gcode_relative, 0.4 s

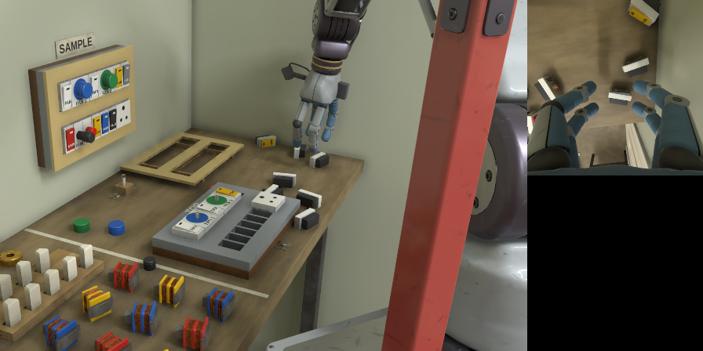R 946 -190 842, 12 3 -99, 59 -80 4, 51, tips 18 -34 147, 18 34 147, -18 34 147, -18 -34 146. Base. Camera -35 469 1265, 80 -45 -40, -47 -88 5

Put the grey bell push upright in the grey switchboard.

G91 G1 X6.1 Y-10.9 Z-3.6 A1.9 B0.2 C-8.5 S51.7
